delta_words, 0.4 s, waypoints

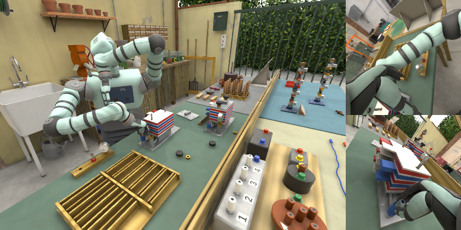R -180 471 743, -2 98 19, 99 -2 17, 9, tips 13 29 104, 20 50 105, 5 52 105. L -345 296 785, -3 99 14, -32 -14 93, 81, tips 13 10 103, 18 -89 104, 3 -90 105. Base. Camera 537, -1 44 90, 100 3 0

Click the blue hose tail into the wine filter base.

R left 1 down 12 tipaway 0 close 9t502511496i499493498m500494497 L right 0 tipaway 0 B500500500
